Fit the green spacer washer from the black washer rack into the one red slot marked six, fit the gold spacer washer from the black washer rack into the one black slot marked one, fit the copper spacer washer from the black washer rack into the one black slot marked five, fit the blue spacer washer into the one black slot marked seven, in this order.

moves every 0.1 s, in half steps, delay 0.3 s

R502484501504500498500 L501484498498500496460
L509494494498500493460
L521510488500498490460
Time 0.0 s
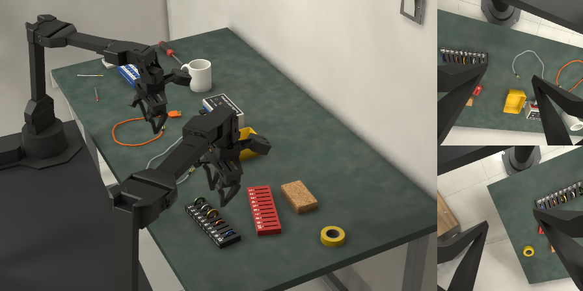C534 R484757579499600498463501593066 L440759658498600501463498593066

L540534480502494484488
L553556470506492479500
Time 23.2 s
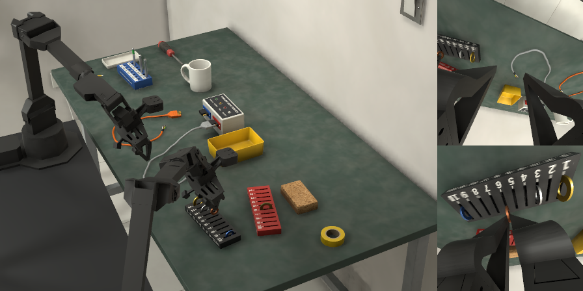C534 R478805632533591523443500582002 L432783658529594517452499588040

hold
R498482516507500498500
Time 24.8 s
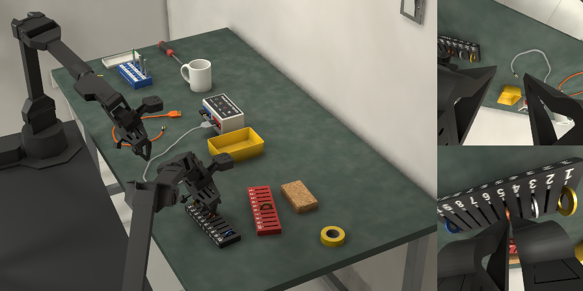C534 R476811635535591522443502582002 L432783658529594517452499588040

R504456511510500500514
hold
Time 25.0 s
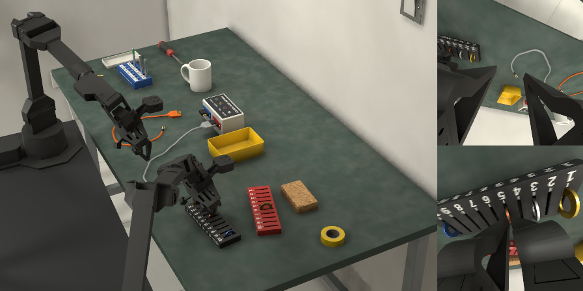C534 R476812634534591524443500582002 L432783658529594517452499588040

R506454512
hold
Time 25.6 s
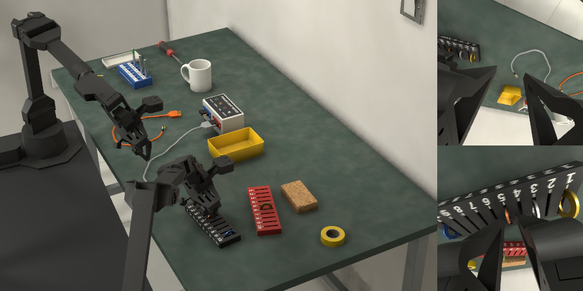C534 R476812634534591524443499582016 L432783658529594517452499588040

R544408458
R559432425507500498500
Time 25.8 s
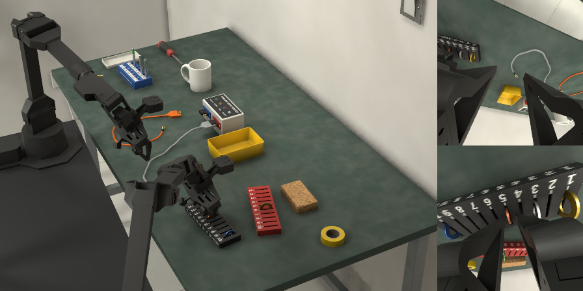C534 R476812634534591523442500582016 L432783658529594517452499588040

R563450413
R559458419
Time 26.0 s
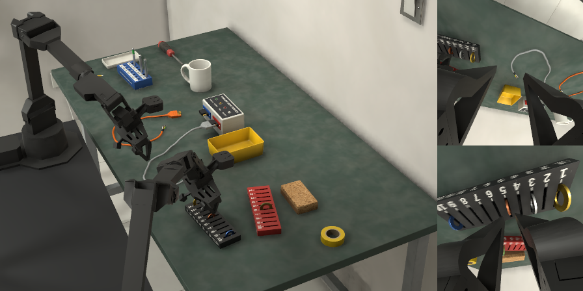C534 R476807634534591525442499582016 L432783658529594517452499588040

R545466441
R530474467508498496500
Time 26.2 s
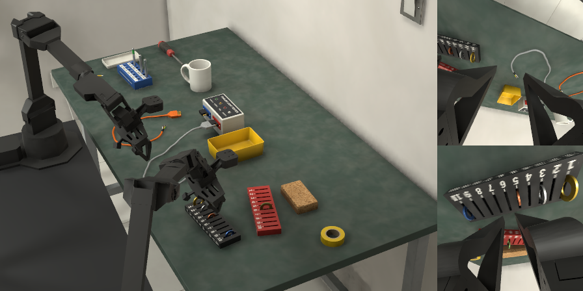C534 R480804628534591525442499581016 L432783658529594517452499588040

R518476489
hold
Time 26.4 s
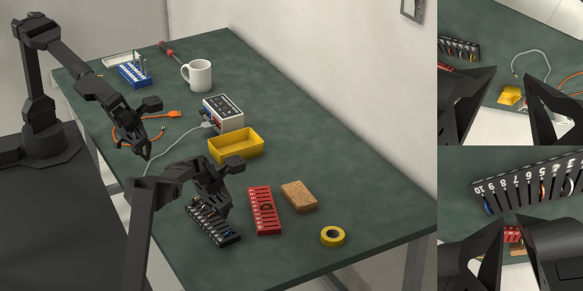C534 R485804620534591524442500582016 L432783658529594517452499588040

hold
hold
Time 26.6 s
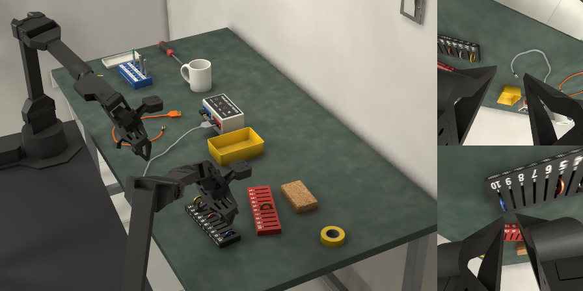C534 R487804616534591524443500582016 L432783658529594517452499588040

hold
R508486503506500499500
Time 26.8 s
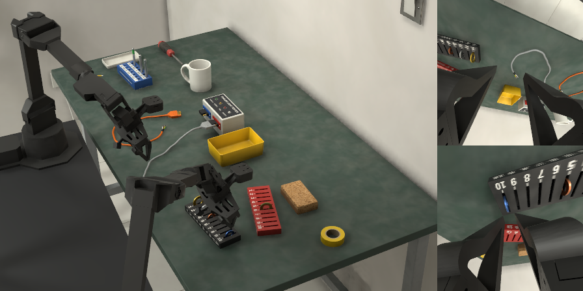C534 R488806615534591524442500581016 L432783658529594517452499588040

R507506500503500500500
R507516500
R506524499500502500500
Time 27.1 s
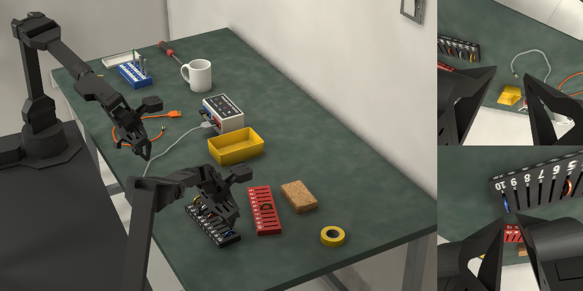C534 R488806615534591524442500581016 L432783658529594517452499588040

R506518502
R506510502
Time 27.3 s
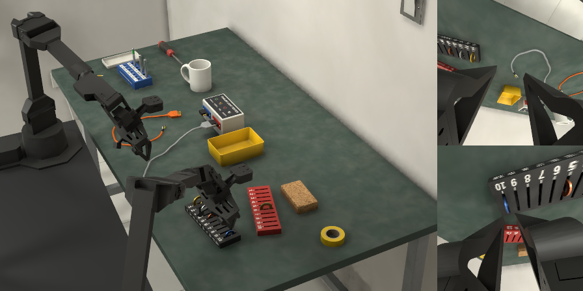C534 R488807615534591525441499581016 L432783658529594517452499588040

hold
hold
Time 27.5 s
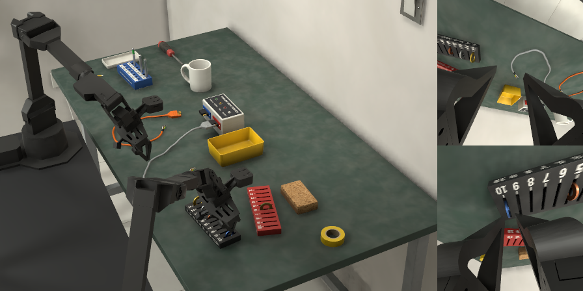C534 R488810615534591524442500581016 L432783658529594517452499588040

hold
R506490505504500498484
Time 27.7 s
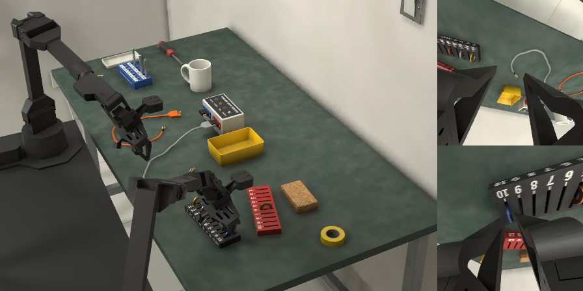C534 R488811615534591523442500581016 L432783658529594517452499588040

hold
hold
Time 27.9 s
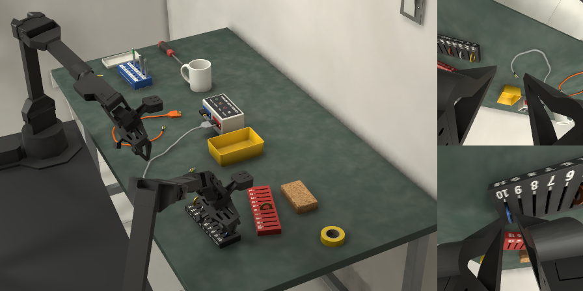C534 R488811615534591524442500581016 L432783658529594517452499588040

R505490504503502500500
R505484504
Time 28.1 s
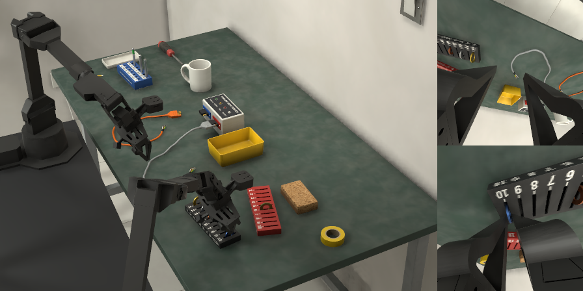C534 R488811615534591524442500581002 L432783658529594517452499588040

R510462510506502499500
R512436517510500497500
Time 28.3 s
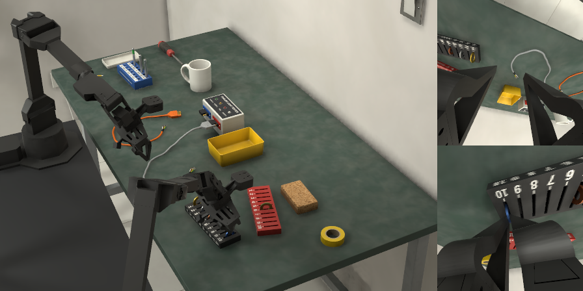C534 R488811615534591524442500581002 L432783658529594517452499588040

R514418518
R514404521
R504402528
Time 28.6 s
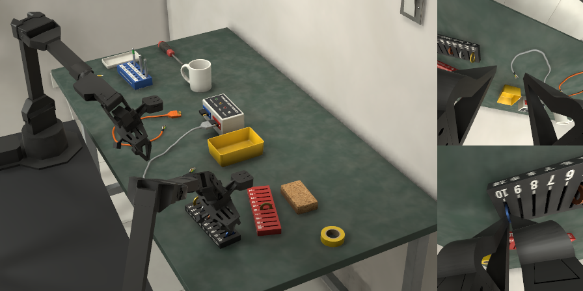C534 R488811615534591524442500581002 L432783658529594517452499588040

R492414537
R476440552510502497500
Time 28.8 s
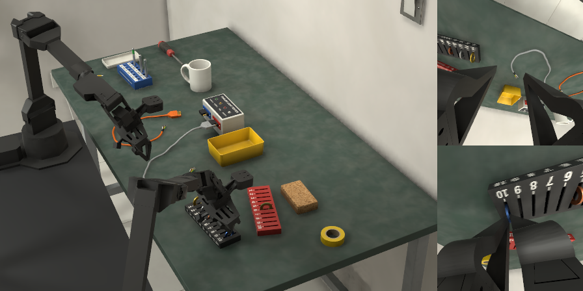C534 R488810615533591523441501581002 L432783658529594517452499588040

R461466565507500498500
R456490565506500499500
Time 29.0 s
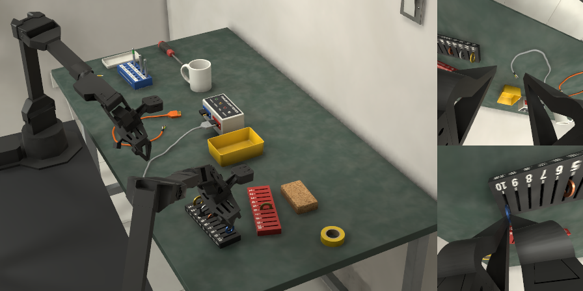C534 R488806615534591524442501581002 L432783658529594517452499588040

R465506554
R481502538
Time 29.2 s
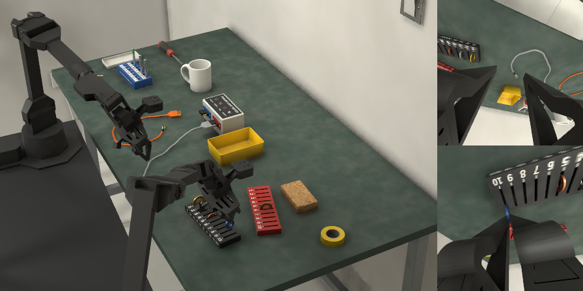C534 R488803617534591524443500582002 L432783658529594517452499588040

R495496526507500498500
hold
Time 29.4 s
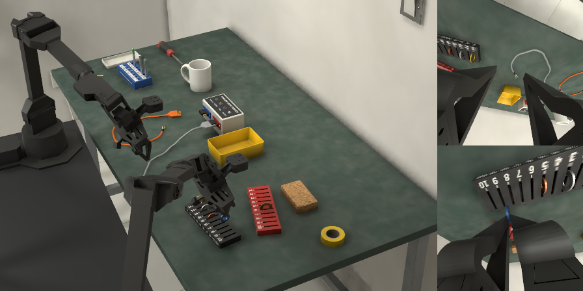C534 R485802621534591524443500582002 L432783658529594517452499588040

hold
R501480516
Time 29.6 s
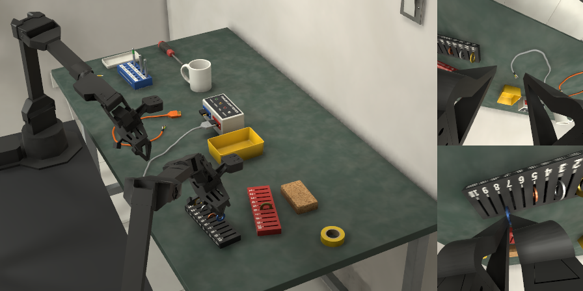C534 R482805624534591524442500582002 L432783658529594517452499588040

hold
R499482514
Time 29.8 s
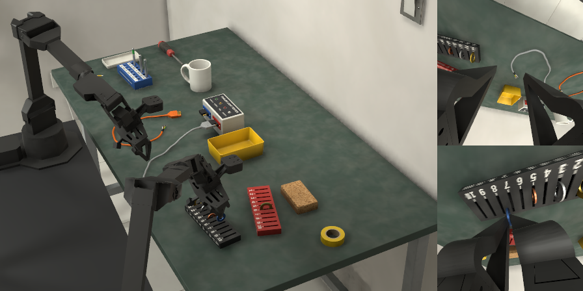C534 R482806625534591524443500582002 L432783658529594517452499588040

R490490513504500498500
R483498512502500497500
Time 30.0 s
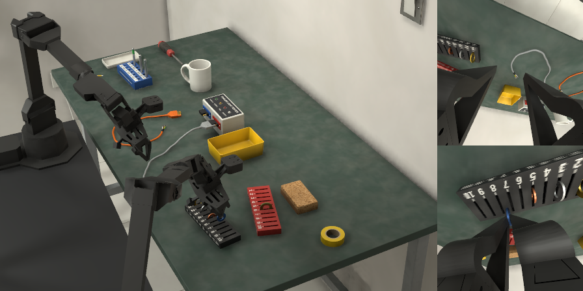C534 R482806625534591524443500582002 L432783658529594517452499588040

R482502514501498496500
R485502514499498494500
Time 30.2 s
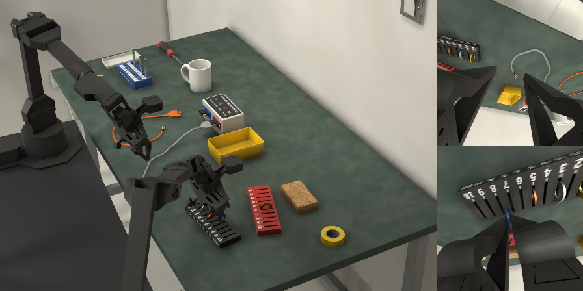C534 R482806625534591524443500582002 L432783658529594517452499588040

R491498516
R497490520
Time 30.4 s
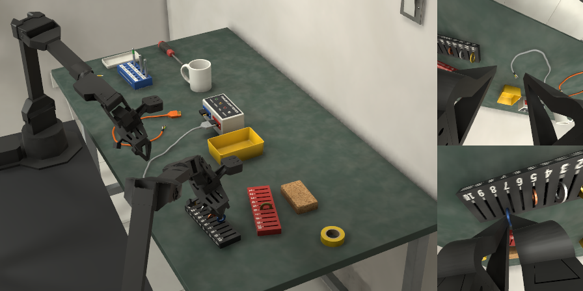C534 R481807625534591524443500582002 L432783658529594517452499588040

R497490520
R497490520
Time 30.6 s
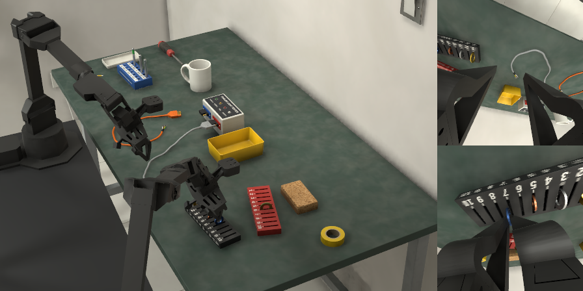C534 R480808625535591523443501582002 L432783658529594517452499588040

R501488516507500500500
R502488514509500502500
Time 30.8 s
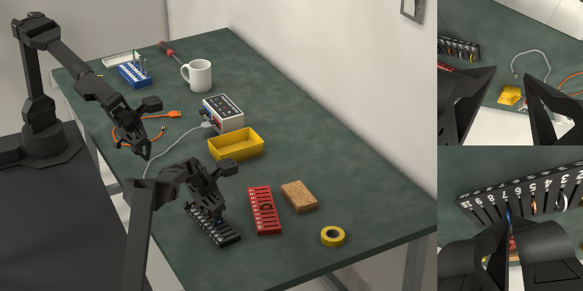C534 R479809626536591522443503582002 L432783658529594517452499588040

R504482511513500502500
R505476506515500504500
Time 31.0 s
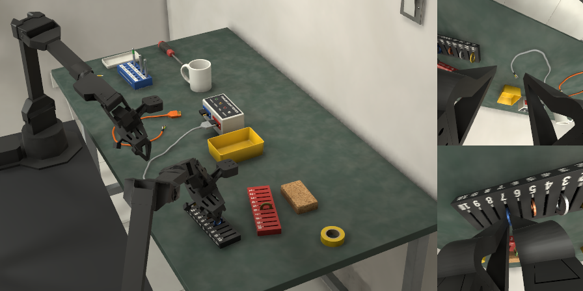C534 R479811626536591521443504582002 L432783658529594517452499588040

hold
hold
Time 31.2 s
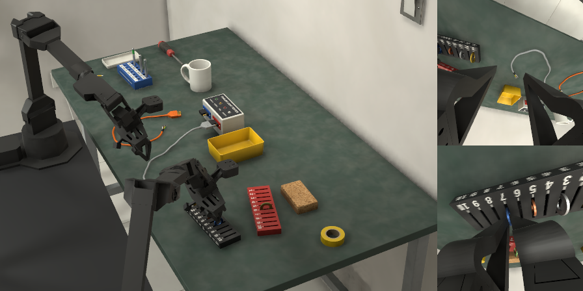C534 R480811626536591521443503582002 L432783658529594517452499588040

hold
R506464509508502499514
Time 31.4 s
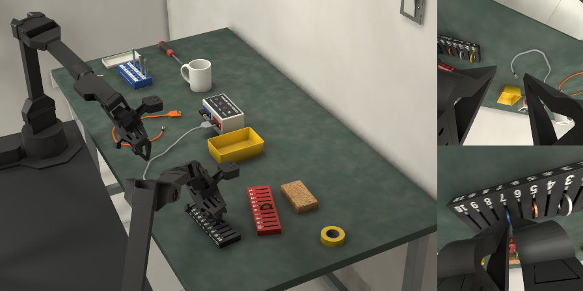C534 R480812626535591523442501582002 L432783658529594517452499588040

hold
R506464509
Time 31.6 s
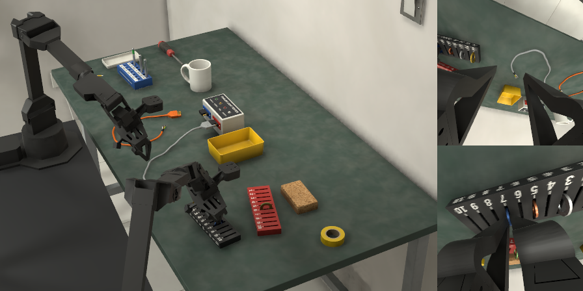C534 R480812626534591524442500582002 L432783658529594517452499588040

R506464509508500499500
R506460509
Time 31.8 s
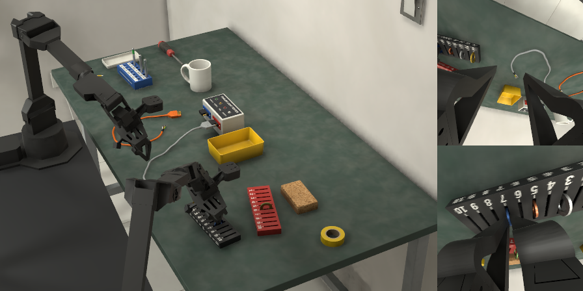C534 R480812626534591525442499582014 L432783658529594517452499588040

R508440513510500497500
R508416516
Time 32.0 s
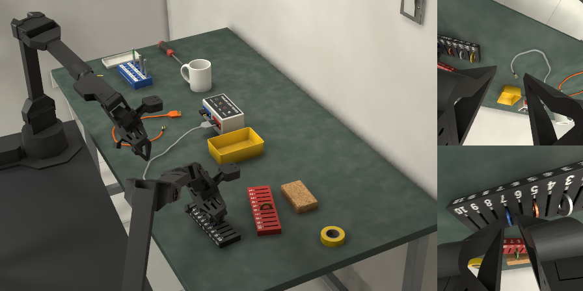C534 R480812626534591525443499582016 L432783658529594517452499588040

R502388517511500496500
R495364516
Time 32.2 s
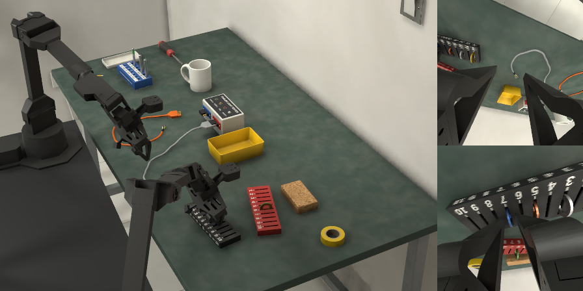C534 R480812626534591525443499582016 L432782658529594517452499588040

R484346508
R473338500512498497524
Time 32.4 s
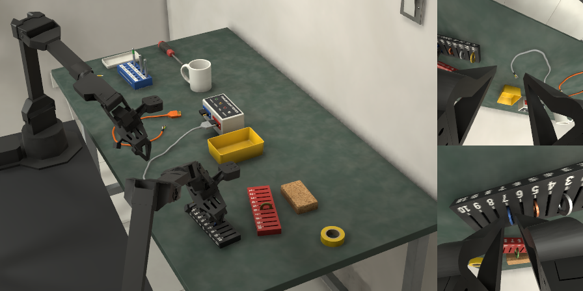C534 R480810626534591524443500582016 L432782658529594517452499588040

R465342496
R465354494
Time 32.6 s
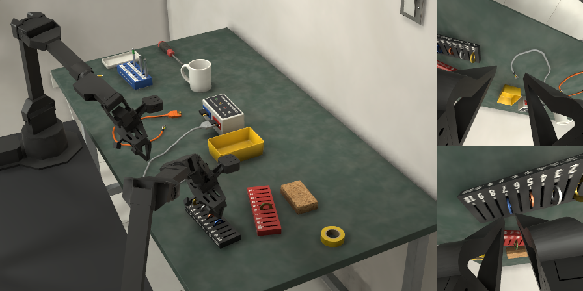C534 R480804625535591524443500582016 L432782658529594517452499588040

R471376496510500497500
R478394499
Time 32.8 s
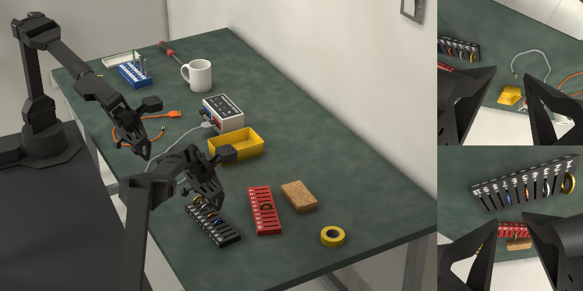C534 R479797625535591524443500582035 L432782658529594517452499588040

R485416504
hold
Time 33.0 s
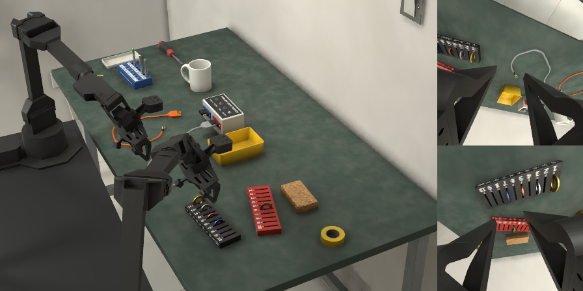C534 R475787623535590525443500582040 L432782658529594517452499588040

hold
R497448510
